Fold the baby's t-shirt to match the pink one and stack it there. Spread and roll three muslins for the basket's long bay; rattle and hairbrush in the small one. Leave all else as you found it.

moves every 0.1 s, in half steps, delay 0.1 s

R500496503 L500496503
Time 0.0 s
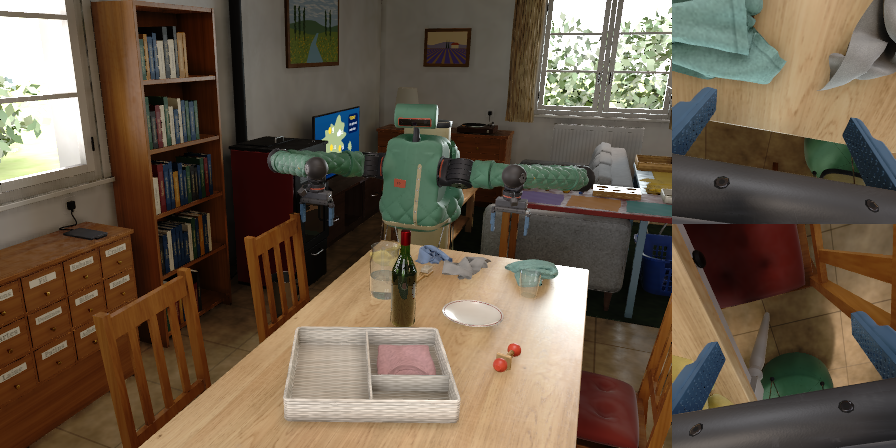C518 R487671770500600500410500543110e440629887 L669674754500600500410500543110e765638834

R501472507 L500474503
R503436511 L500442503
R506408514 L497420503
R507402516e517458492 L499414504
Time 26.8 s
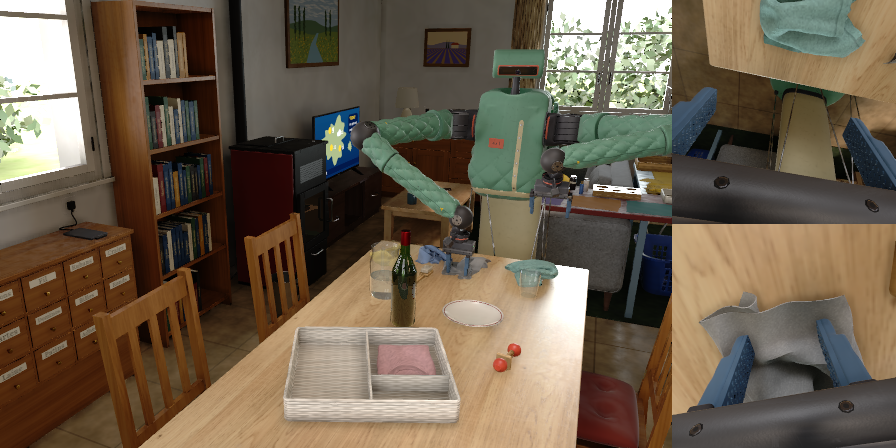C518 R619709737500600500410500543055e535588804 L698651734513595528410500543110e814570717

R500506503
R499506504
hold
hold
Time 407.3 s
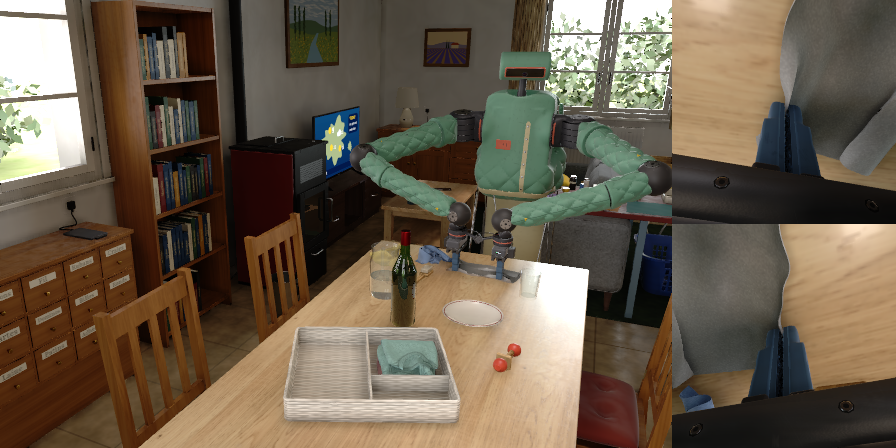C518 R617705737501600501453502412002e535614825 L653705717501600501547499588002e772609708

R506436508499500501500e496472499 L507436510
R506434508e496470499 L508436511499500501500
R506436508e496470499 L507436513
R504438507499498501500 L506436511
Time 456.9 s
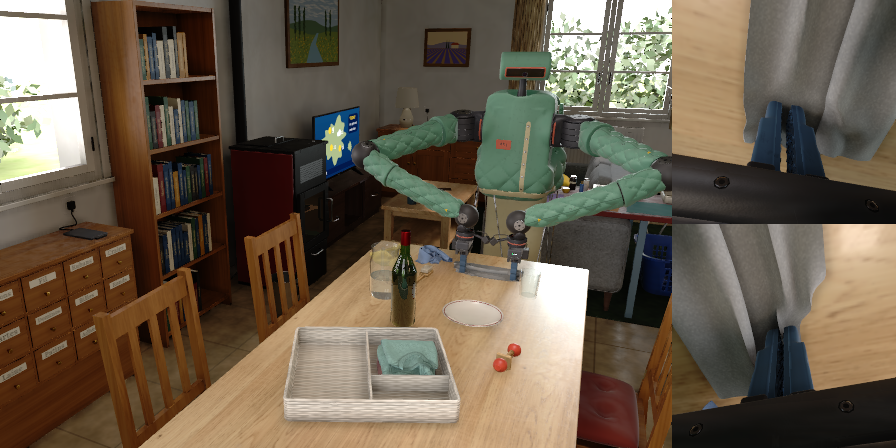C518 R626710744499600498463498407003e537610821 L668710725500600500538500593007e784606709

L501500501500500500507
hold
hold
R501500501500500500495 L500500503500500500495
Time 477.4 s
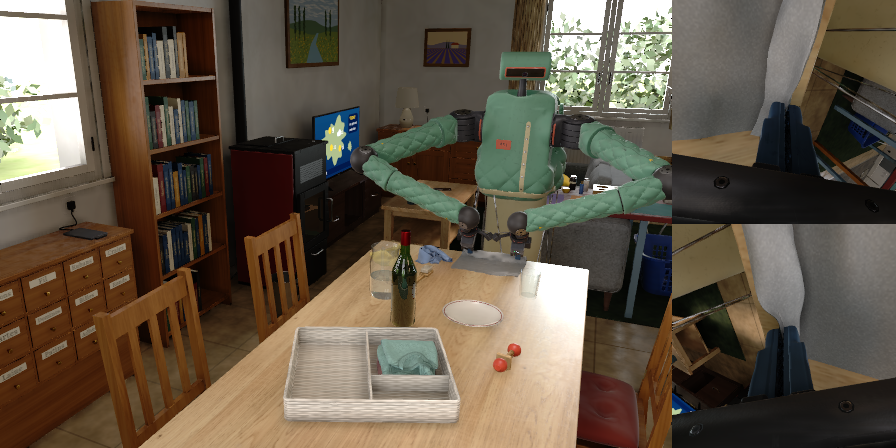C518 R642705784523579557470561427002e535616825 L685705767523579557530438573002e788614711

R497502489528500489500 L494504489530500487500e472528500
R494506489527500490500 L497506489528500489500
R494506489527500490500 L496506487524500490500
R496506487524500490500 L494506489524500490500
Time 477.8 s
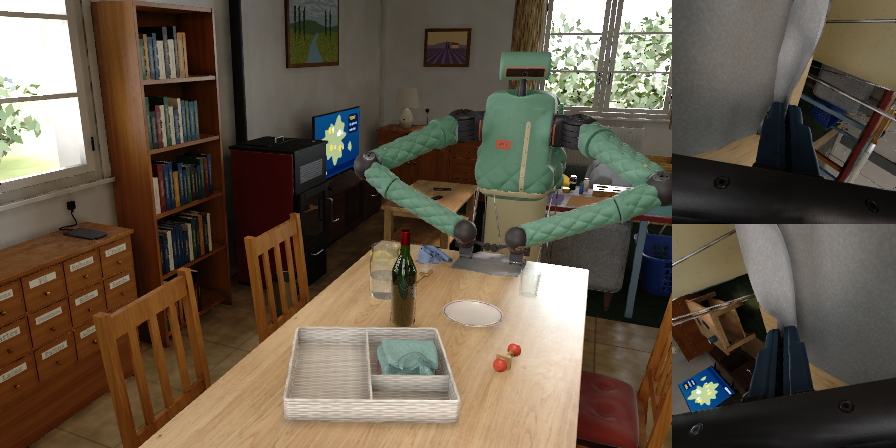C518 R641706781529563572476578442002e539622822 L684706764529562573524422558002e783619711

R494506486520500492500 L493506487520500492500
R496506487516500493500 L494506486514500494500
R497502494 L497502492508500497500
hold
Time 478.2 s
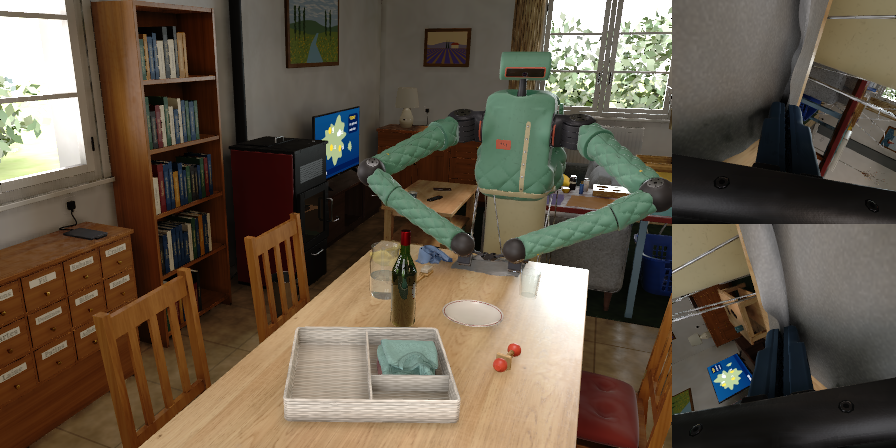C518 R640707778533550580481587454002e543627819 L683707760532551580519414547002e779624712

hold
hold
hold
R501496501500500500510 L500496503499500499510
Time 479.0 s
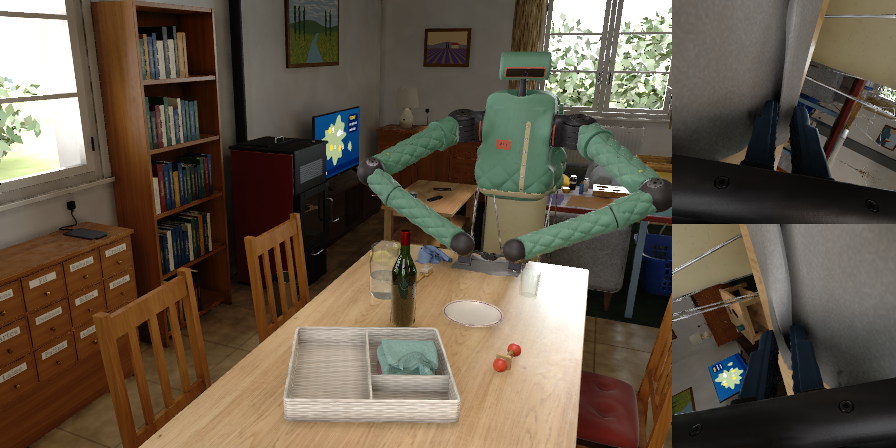C518 R640706778533550580481587454017e543627819 L683706761533550580519413546016e779625712

R493492484499500501504e510494484 L494494486499500501504e487494496
R492492480493500504500 L492492480493500504500
R493490482486498506500 L492490480486500506500
R497490492480498508500 L496488490479500507500
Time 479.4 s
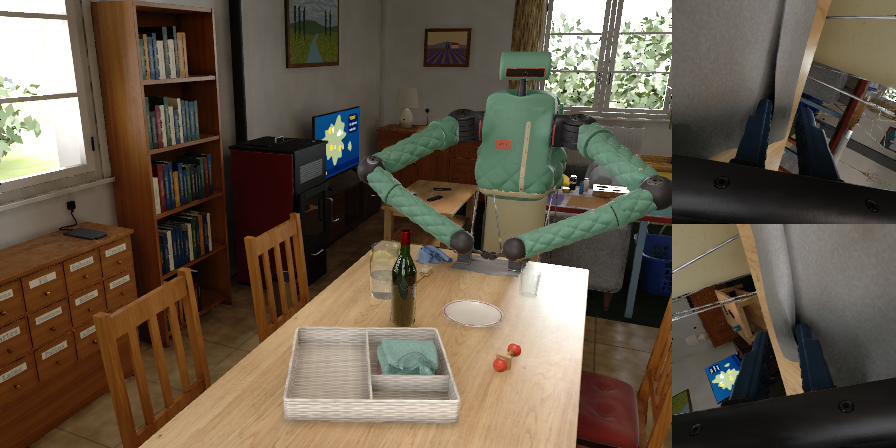C518 R638705775532553578480585451022e543625818 L681705757532553579520415549022e779623711

R500490500475500511504 L500488500473500510504
R501490507473500510500 L503490506473500513500
R501490507473500510500e489478508 L503490506475500511500
R501490504473500510500e490472504 L501490504473500510500
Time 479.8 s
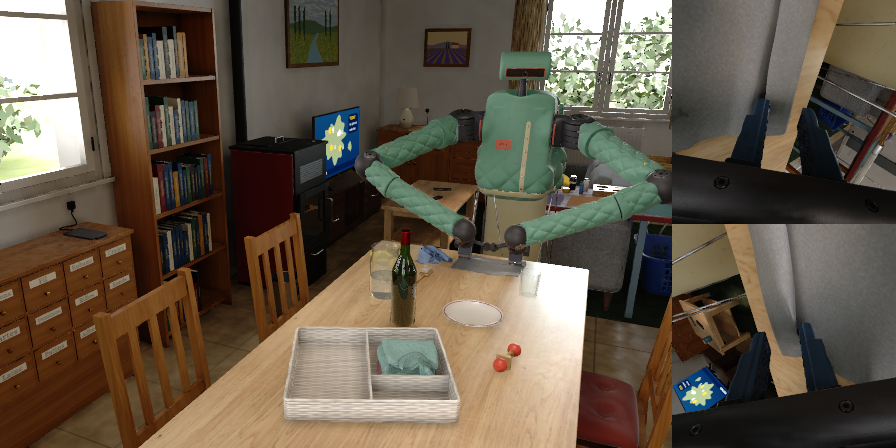C518 R638704774528567569475575438026e540620820 L681704757528567569525426562026e782617711

R501490501473500510504 L500490503473500510504e504472496
R500490503475500511500 L500490503475500511500e506474497
R501488504473500510500 L501490504475500511500e507478499
R504494510472500511500 L504494510472500511500e510480499
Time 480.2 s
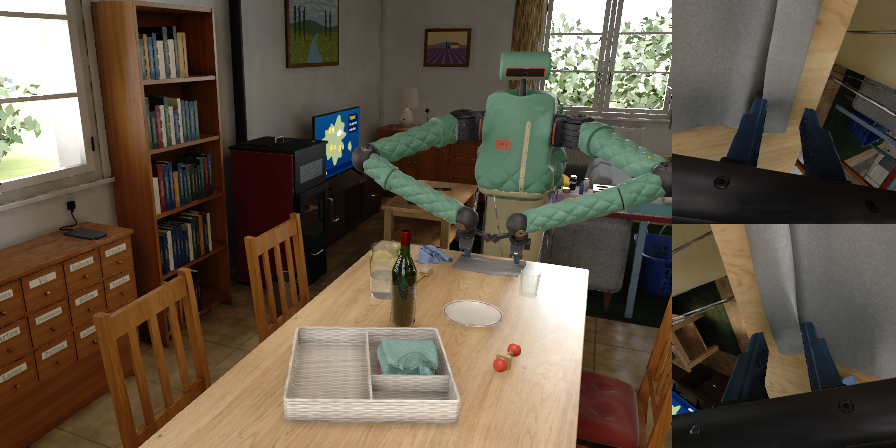C518 R638702775521582553469557424030e537614822 L681702757521582553531443576030e785611710

R506500514472500511500 L507500516472500511500e507482499
R507500516470500513500 L507500516470500513500e506486500
R506502517470500513503 L507500516469500511503
R506500517472500511500 L506502517472500511500
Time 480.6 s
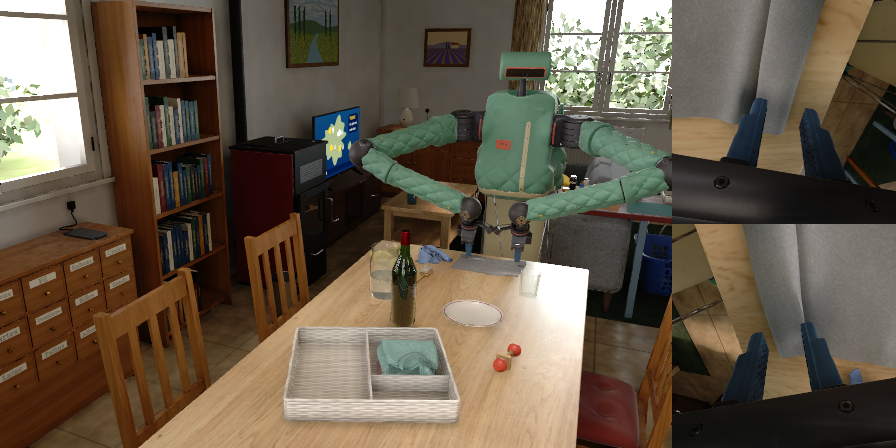C518 R639702777513593534465536413030e534609825 L683702760513593533535464586030e788606710

R506500517472500511500 L504500516472500511500
R506500517470500513500 L507500516470500513500
R507500516469500511500 L508498517470500513500
R507498516469500511500 L507498518470500513500
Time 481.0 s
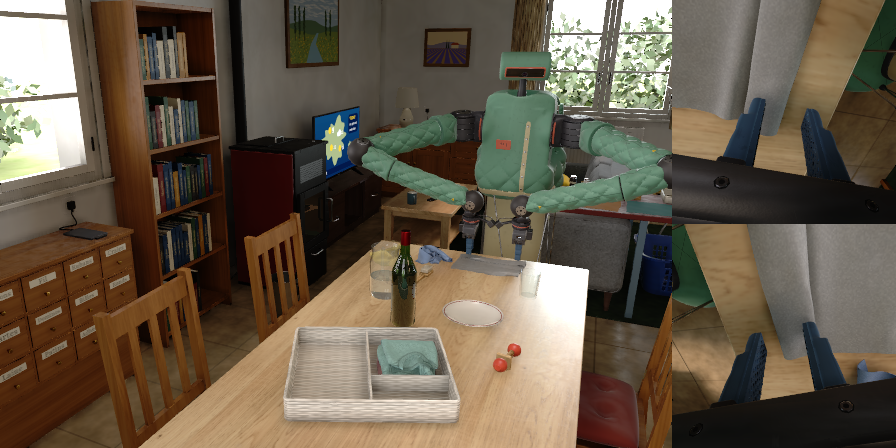C518 R640703781505599513463513408033e532608828 L684703763505599512537487592033e789604710

R507498516473500510500 L504498516473500510500e489502497
R504498510484500507500 L504498510483500506500e487500499
R501498504494500503500
hold
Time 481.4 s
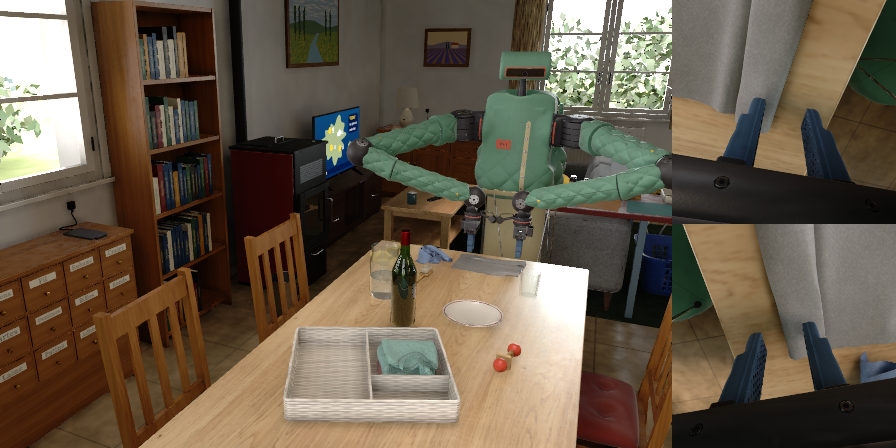C518 R642703783499600497463497407033e532609830 L685702765499600497538503593033e788604710

hold
R501510501500500500496 L497512494500500500496
R501524501 L494524489
R500528500 L497528492
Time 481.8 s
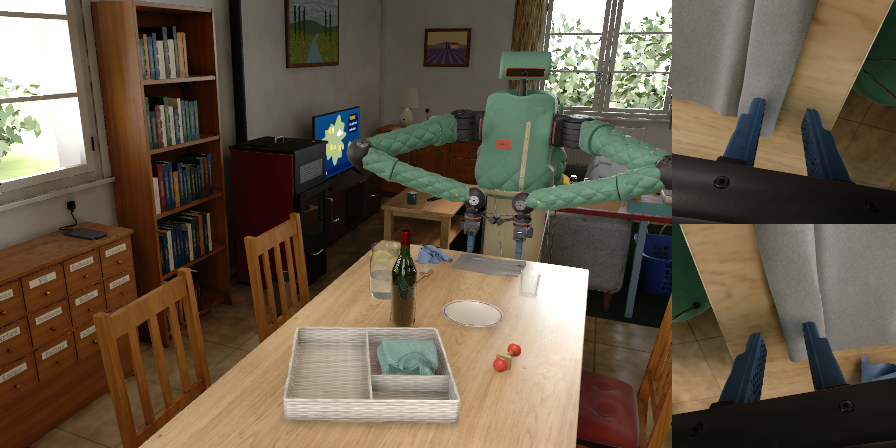C518 R642705783499600497463497407033e532610830 L684705764499600497538503593033e788605710

R499526501 L500526497
R500520503 L501520501
R501512501500500500496e506502492 L500512503500500500496
R500506500e504500493 L499504501
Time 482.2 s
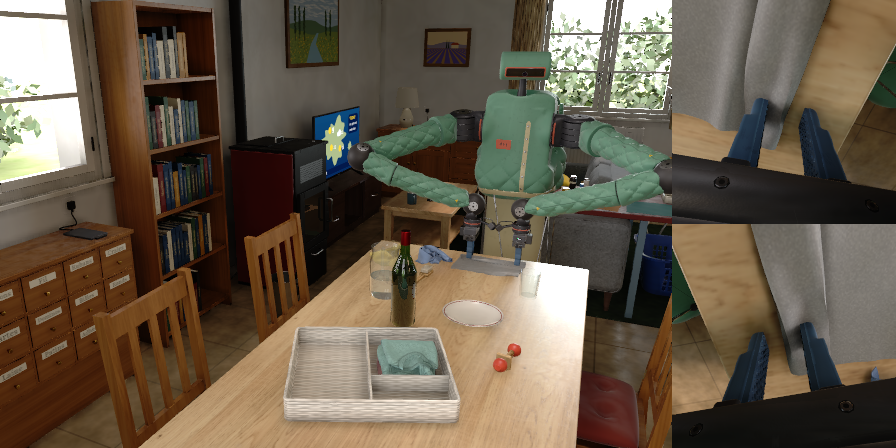C518 R641710783499600497463497407025e532613830 L684710763499600497538503593025e788608710

R500500497499500501496 L500500500500500500496
L500500497
R500500497500500500495 L499502496500500500495
R499500496
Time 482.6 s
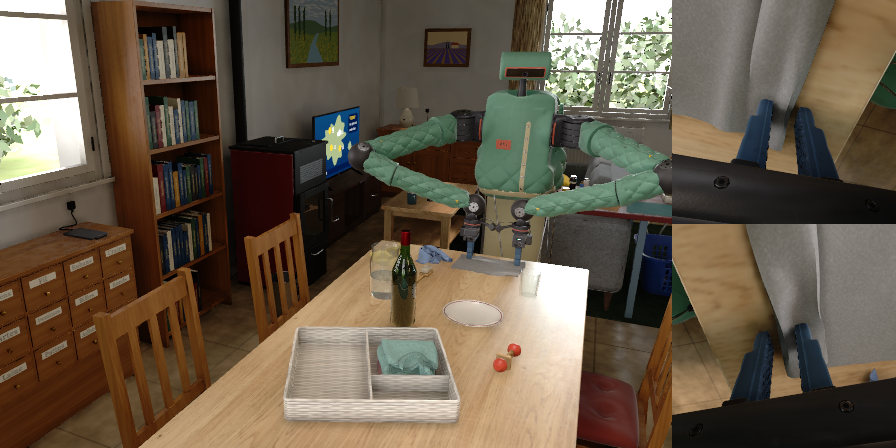C518 R641710782498600496463496407016e533613829 L684710763499600497538503593016e788609710

R499500499501500499496 L500500497500500500497
R499500499 L499500496
R499500496500500500497 L499500496500500500496
R499500496
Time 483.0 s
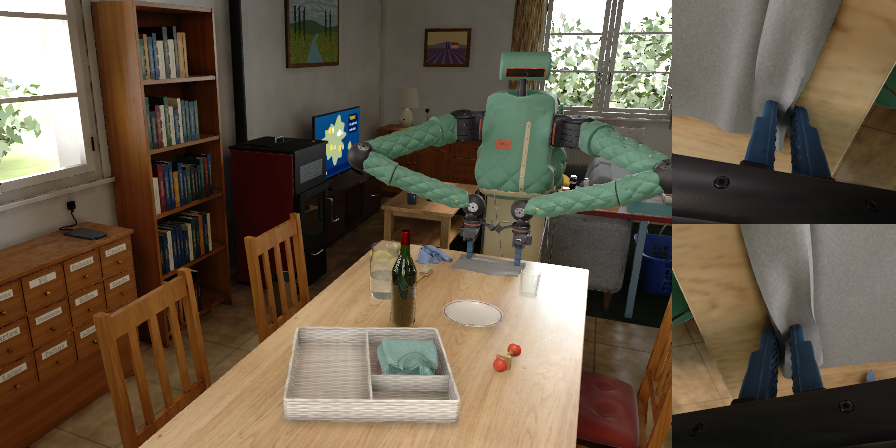C518 R641710781499600497463497407009e533613829 L683710762499600497538503593009e788609710

R499500496500500500497 L500500497500500500497
L499500496
R499500496
R499500496 L500500497
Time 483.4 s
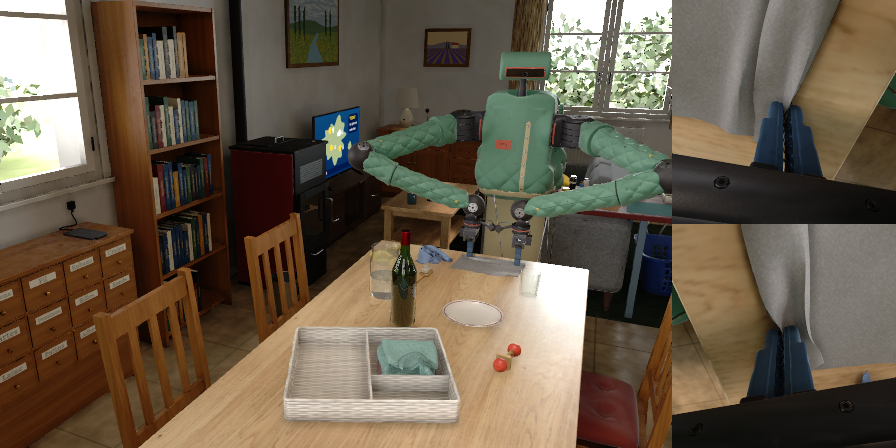C518 R641710780499600497463496407003e533613829 L683710761499600497538503593004e788608710

L500500497
R499498499 L500500497
R500498500 L500498500
R501492504500500500495 L501494504
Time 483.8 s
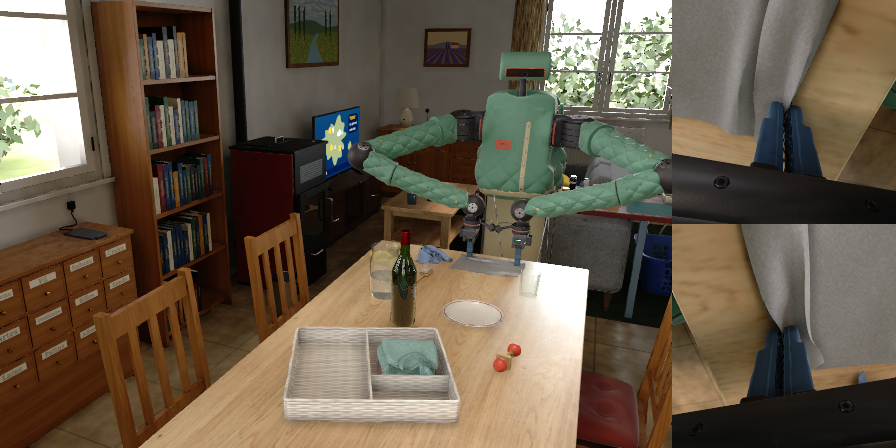C518 R640710779499600497463496407003e533613829 L683710760499600497538503593004e788608710

R503488506 L503490506
R503490506 L503490506500500500495e496492499
hold
hold
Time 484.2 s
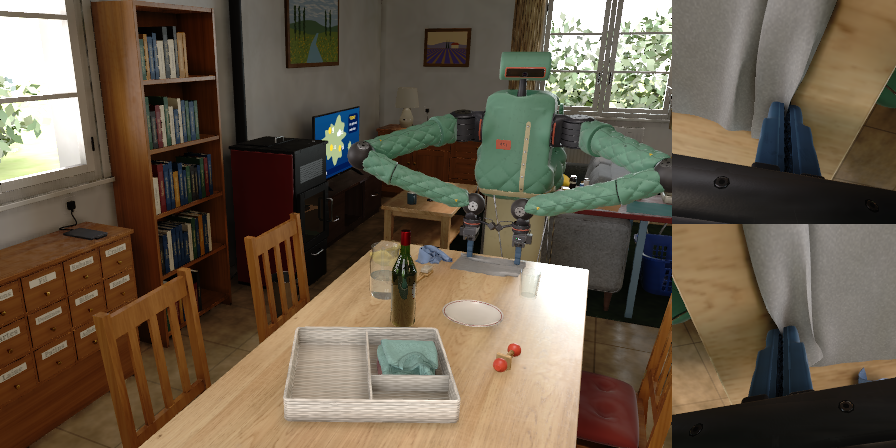C518 R641709780499600497463497407002e533612829 L683709761499600497538503593002e788607710

hold
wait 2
R510486527503500500500 L513486530503500500500
R517474548508500497500 L523474554507500499500
R513474533514500494500 L517474540513500496500
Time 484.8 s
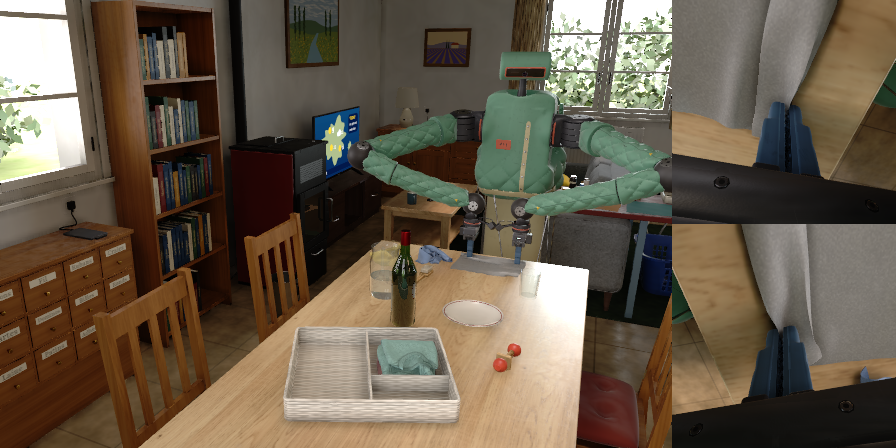C518 R641708782499600498463497407002e532612829 L684708763499600498538502593002e788607710

R501480501520500492500 L503480508520500492500
R496484484523500492500 L494486489521500490500
R493488482523500492500e503486489 L494486486521500490500
R493492484524500490500e506494489 L494490486525500489500
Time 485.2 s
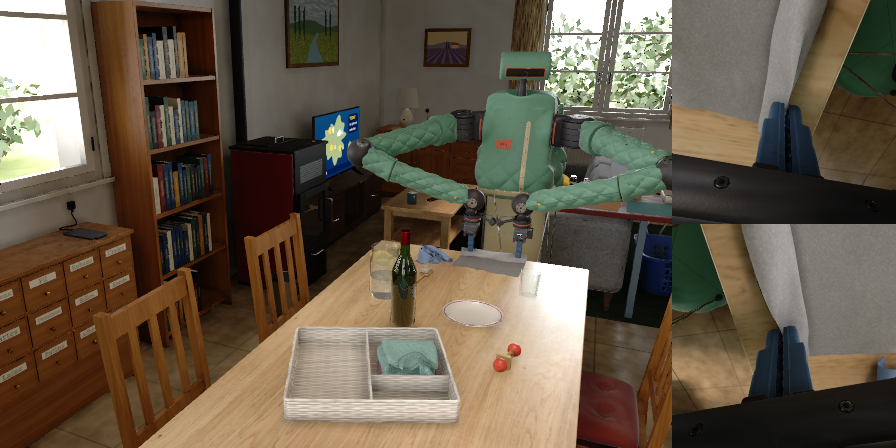C518 R642704785503600508463509408002e532610829 L685704767503600508538491592002e789605710

R493494484528500489500e507502487 L496494484530500487500
R493494484530500487500e511506483 L494496483531500489500
R494496483530500487500 L494496483531500489500
R494498483531500489500 L493498484530500487500e480514497
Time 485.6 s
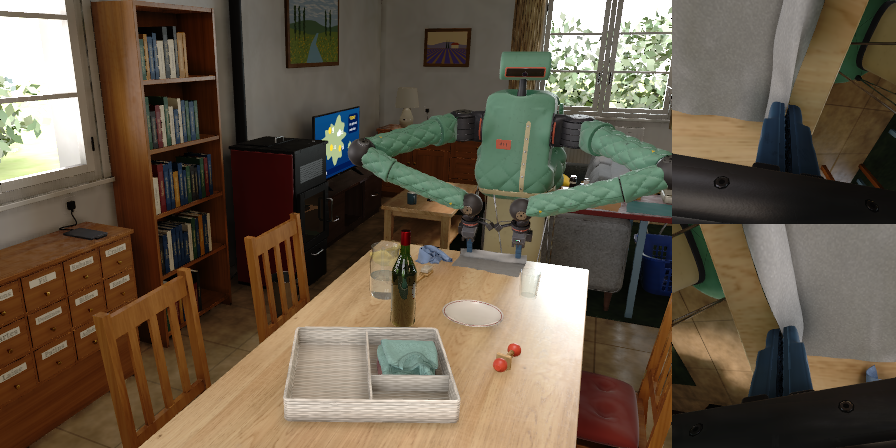C518 R640703781512595530465533412002e533609827 L684703763512594530536467587002e789605710

R493504484533500487500 L493502484531500486500e475522497
R493504484533500487500 L493504484533500487500e472532500
R494504486533500487500 L493504484533500487500e475534500
R496504487530500487500 L496506487528500489500e472532500
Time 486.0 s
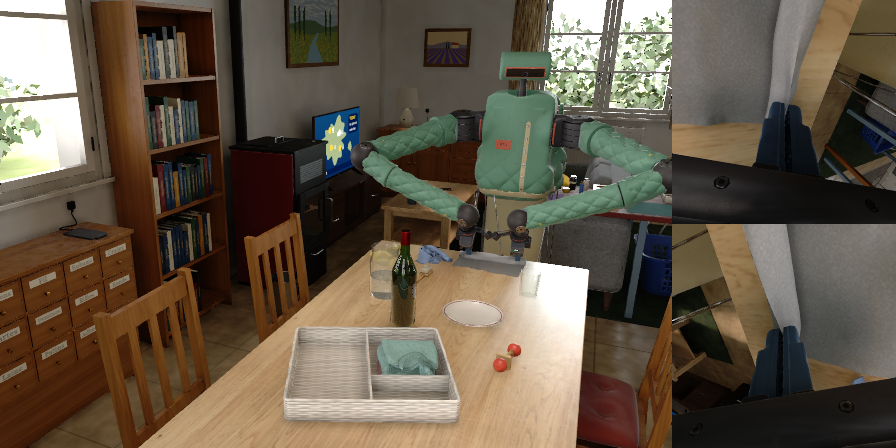C518 R639703777520585549468553421002e536612823 L683703760520585549532447579002e785609710

R496508490527500490500 L496510490527500490500e470536501
R496510490527500490500 L494510492527500490500
R496510490524500490500 L496508490524500490500
R496510490521500490500 L497510492521500490500
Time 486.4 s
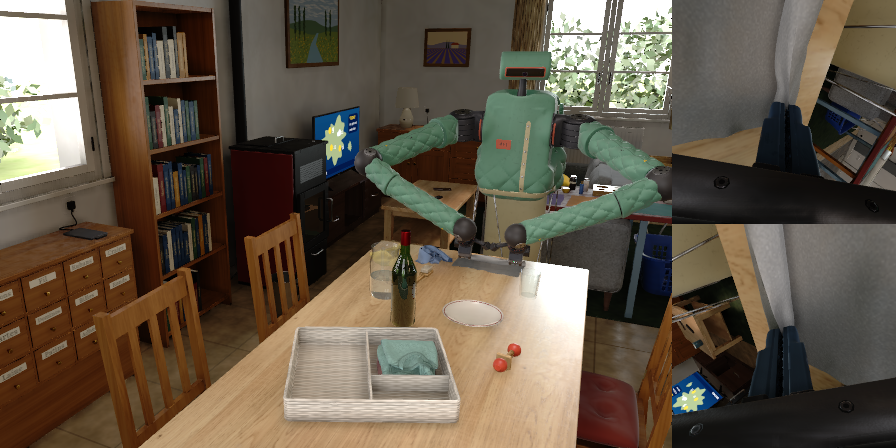C518 R638705774527569568474573436002e540618819 L681705756527569568526427563002e781615710

R497506492518500493500 L496508493518500493500
R499504496 L499504496510500496500
hold
hold
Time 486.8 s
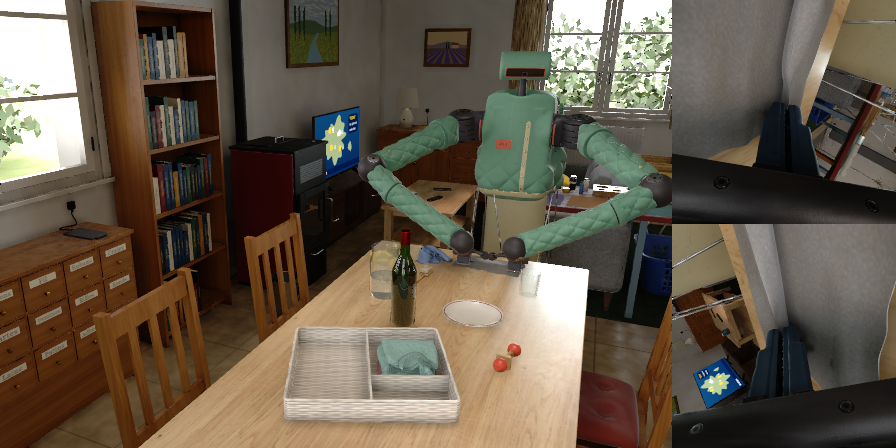C518 R637707772531557576478582447002e543623816 L680707754530557576522418553002e778620711

hold
R500496503500500500510 L501496504500500500510
R501494504500500500511 L501494504500500500511
R501492504 L501494504
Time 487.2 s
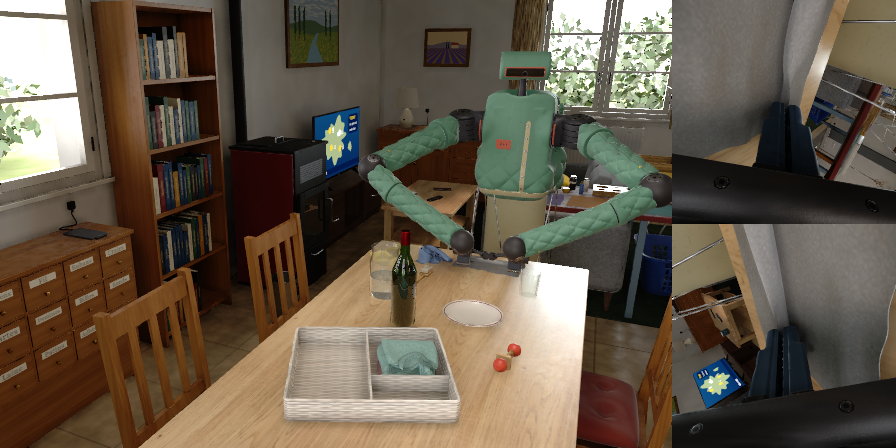C518 R637707772531558576478582447002e543623816 L680707754531558576522418553002e778620711

R501492504500500500515 L500492503500500500514
R499492496499500501500 L497492497497500500500
R496494487496500501504 L494492489496500501504
R493492484487500504500e503486489 L493490484489500506500e490484496
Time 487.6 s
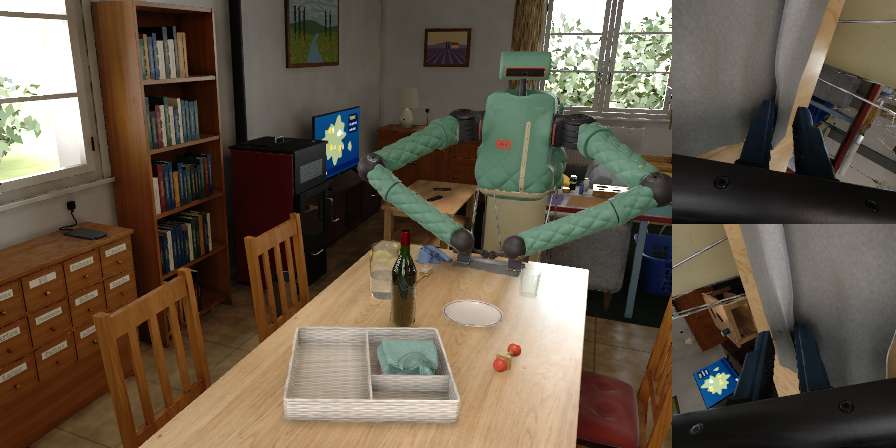C518 R637706772531558576478581446018e543622816 L680706754531558575522419554017e778620711

R494490486482500507500 L494490486482500507503
R497486494476500510500 L499486493475500508500
R500488503470500513505 L501488501472500511503
R501486507467500513500 L501486504469500514500
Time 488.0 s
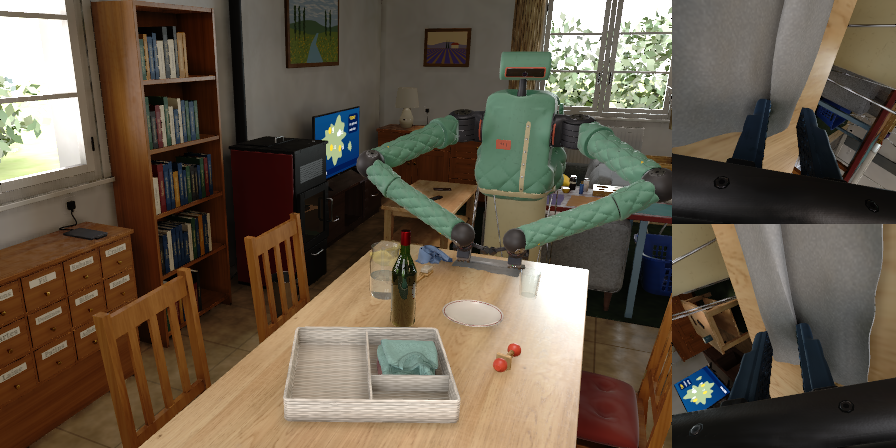C518 R636705769528568568474573437022e541618817 L679704751528568568525427563024e779614710

R503486506469500511500 L501488507469500514500
R501486504470500513500e487472510 L501486504469500511500e511468497
R501488504470500513500e489472508 L503488506469500511500e506468497
R504494513469500511500e489478511 L503492511467500513500e508476500
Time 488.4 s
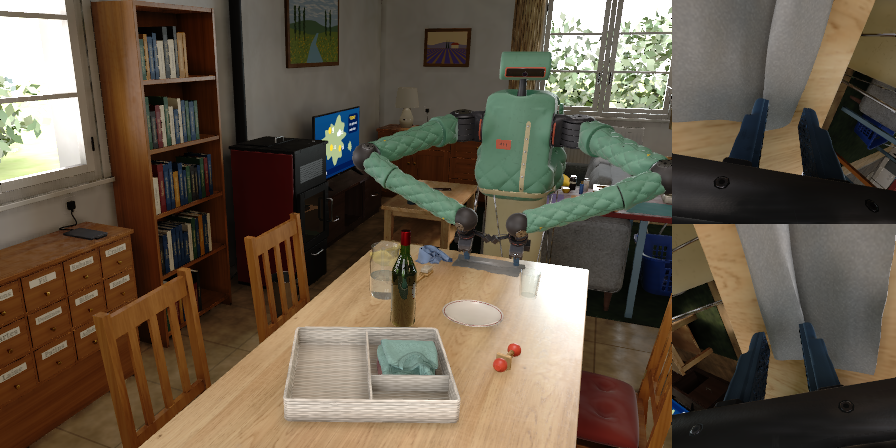C518 R636702770520584550468554422027e537611821 L679702752520584550532446578027e784607709

R507500521467500513504 L508500520467500513503e508482500
R508500523466500514500 L510500524467500513500
R510500524466500514500 L510500524467500513500
R510500524467500513500 L508500523467500513500
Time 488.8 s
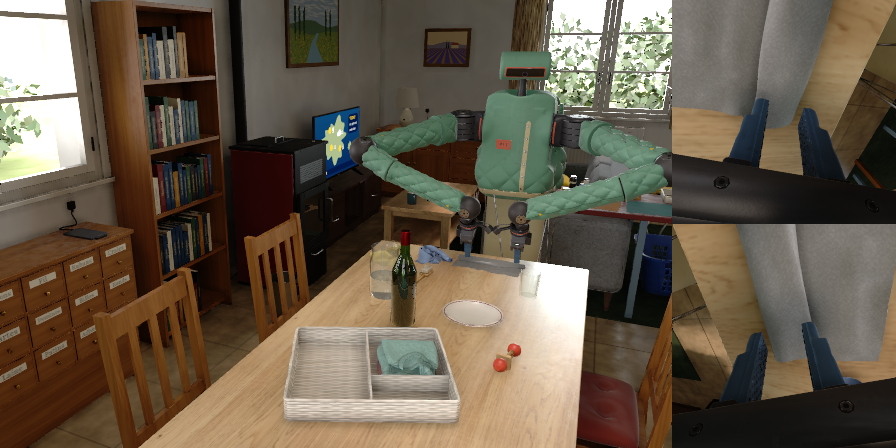C518 R637702773511595528464531412031e534606825 L681702755512595528536469588029e787602709

R508500523467500513500 L508500523467500513500
R508500523469500514500 L508500523469500514500
R510498521472500511500 L508498523470500513500e496502499
R507496513482500507500 L506496514480500508500e493500499
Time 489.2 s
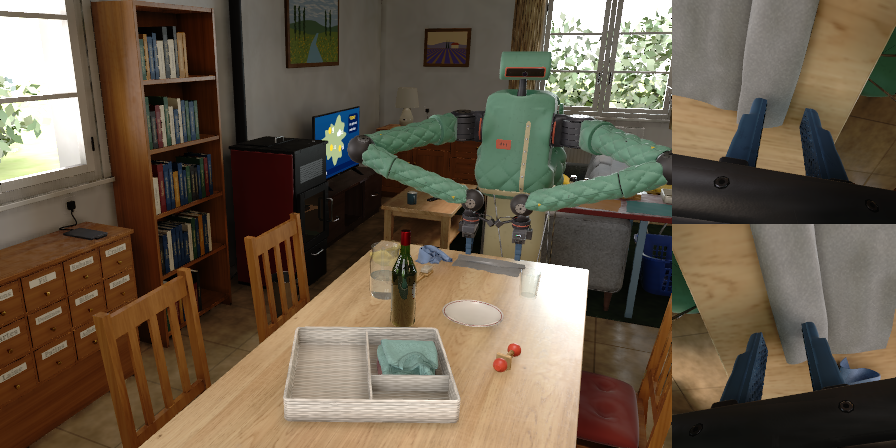C518 R639702777503600508463508408031e532605827 L682702759504600508537491592030e788601710

hold
hold
R501498501500500500500
hold
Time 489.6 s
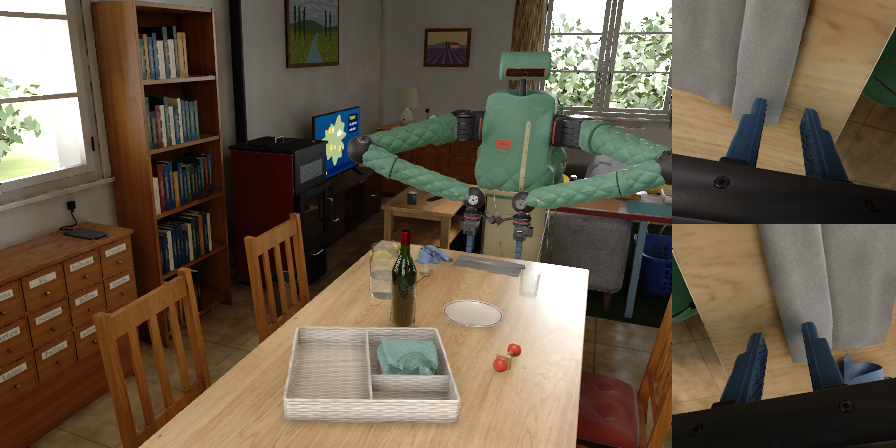C518 R640702779499600497462497407031e532606828 L683702761498600497537504593030e787601709

hold
hold
R501498504
hold
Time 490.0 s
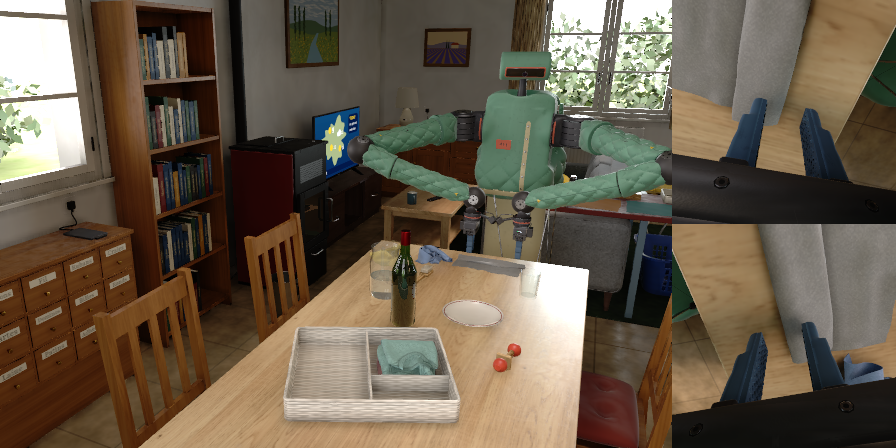C518 R640702779499600497462496407031e532606828 L683702761498600497537504593030e787601709

hold
hold
R499512496 L499514496500500500503
R496528490e506510492 L496528490501500499500
R496532493 L497532492
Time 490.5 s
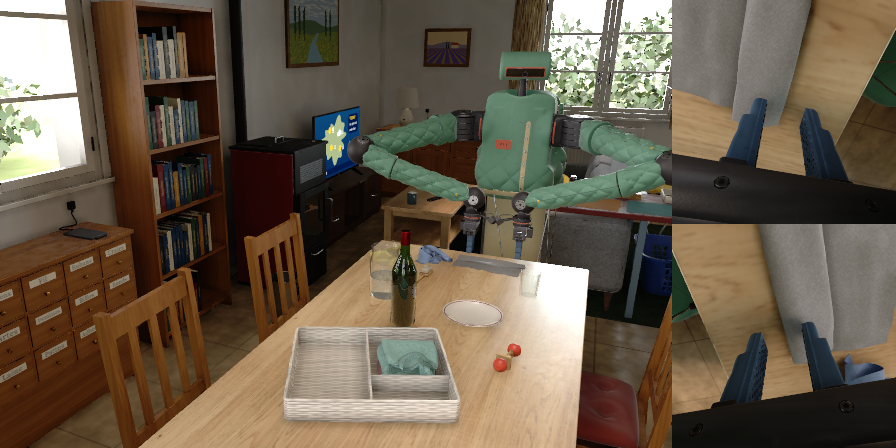C518 R640702779499600497462497407031e532607828 L683702761498600497537504593030e787601709

R500526497 L499526499
R503518503 L501518501
R501510501500500500497 L503510503500500500495
R500504500 L500504500
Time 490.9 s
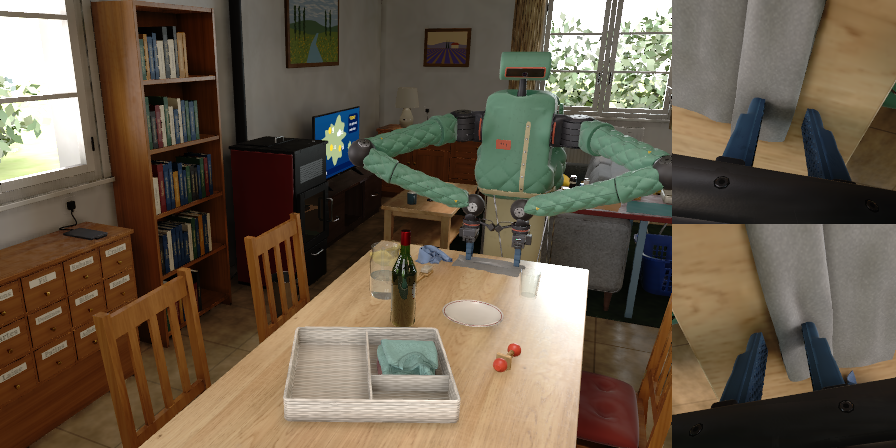C518 R639710777499600497462497407031e533609827 L682709760499600498537503593033e786605710

R499502499 L499500499500500500490
R497502497500500500494 L500500497
R497500497500500500490 L500500497500500500495
R499500496 L499500496
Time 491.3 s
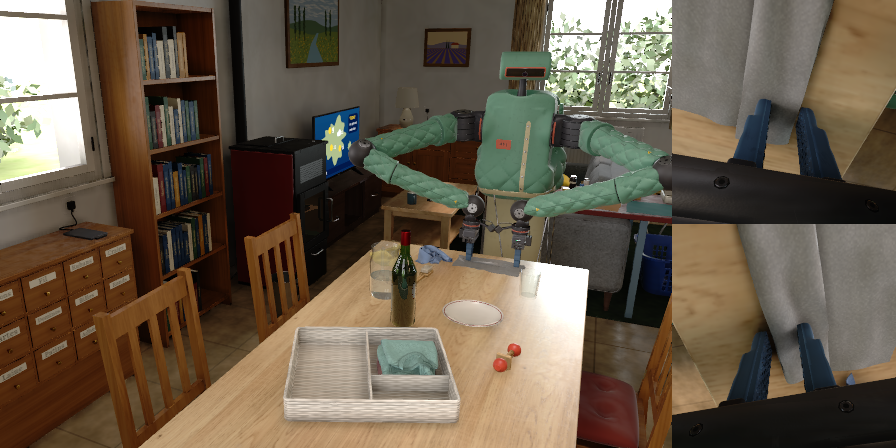C518 R639710777499600497462496407024e533610827 L682710759499600498537503593023e786605710

R499500496500500500496 L499500496500500500495
R497500497 L499500496
R497500497500500500494 L499500496500500500495
R499500496 L499500496
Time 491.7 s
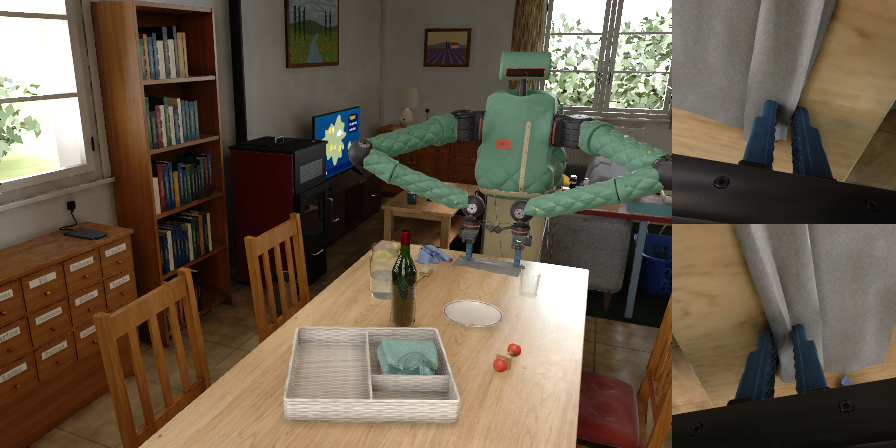C518 R639710776499600497463496407016e533609827 L682710758499600497538503593014e786605710

R499500496500500500496 L499500496500500500497
R497500497 L499500496
R497502497500500500495 L499500496
R499500496500500500495 L499500496
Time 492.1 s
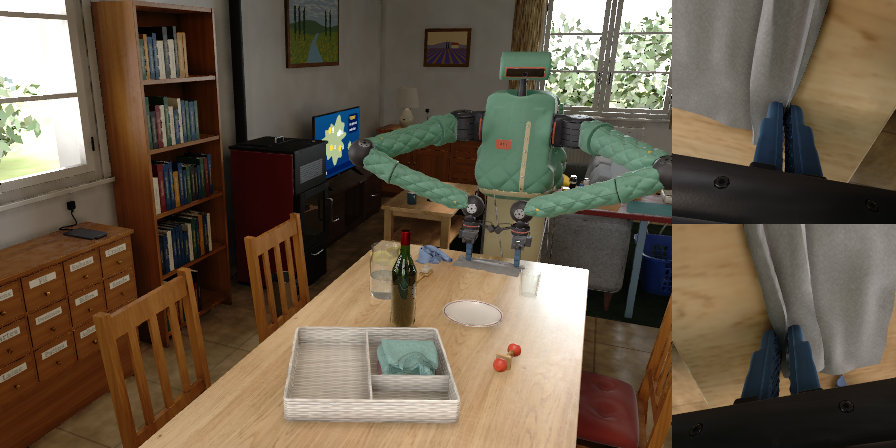C518 R638710775499600497463496407009e533609827 L681710757499600498538503593004e786605710

R499500496 L500500497
L500498497
R500498500
R501494504 L503494503500500500495
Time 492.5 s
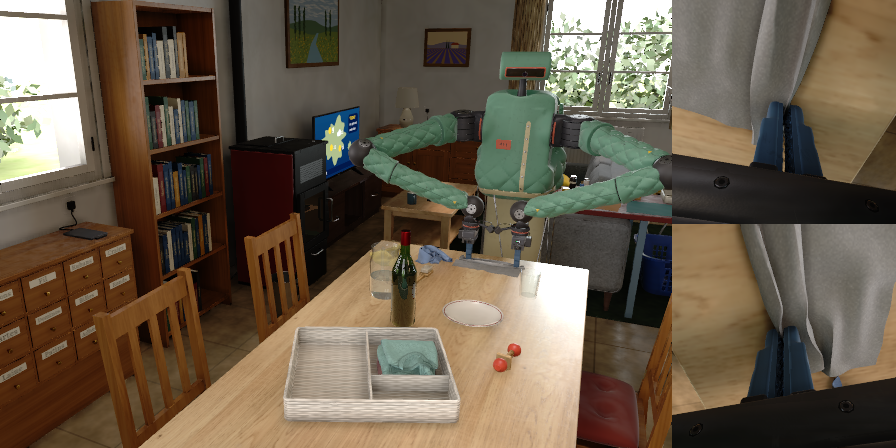C518 R638710774499600497463497407003e533609827 L681710756499600498538503593004e786605710

R501490507 L504490507
hold
R501494504 L501494504
hold
